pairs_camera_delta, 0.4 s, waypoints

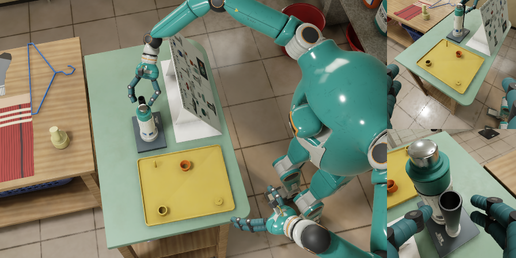R -196 -111 1754, -19 95 23, -96 -23 15, 48, tips 0 -33 145, 12 32 147, -12 32 146. L 177 223 1324, -55 -22 80, 73 -60 34, 126, tips 0 75 145, 12 -74 147, -12 -74 147. Base. Camera 1660, -3 -48 -88

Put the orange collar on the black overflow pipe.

R: position x=+4 y=-21 z=-8 rotation rx=-1.2 ry=+0.6 rz=+0.8 grip=+1 thumb thumb_x=+0 thumb_y=+0 thumb_z=+0 index index_x=+0 index_y=+0 index_z=+0 middle middle_x=+0 middle_y=+0 middle_z=+0 | L: position x=+0 y=+0 z=+0 | base forward=+0 left=+0 turn_left=+0.0
